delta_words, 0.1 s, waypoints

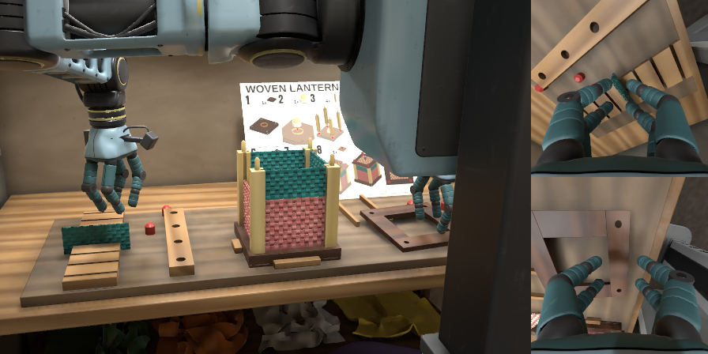R 317 345 908, -1 100 2, 33 2 -94, 46, tips 19 -31 131, 19 31 131, -19 31 131, -19 -31 131. L -255 302 870, 3 100 1, -39 2 -92, 18, tips 18 17 131, 19 -17 131, -19 -17 131, -19 17 131. Base. Camera 414, 0 28 96, 100 0 0

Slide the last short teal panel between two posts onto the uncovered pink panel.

R right 0 open 1t500499500i500500500m500500500r500500500 L left 32 up 1 near 1 tipnear 1 ccw 28 tipleft 1 close 1t500500500i500500500m500500500r500500500 B500500500
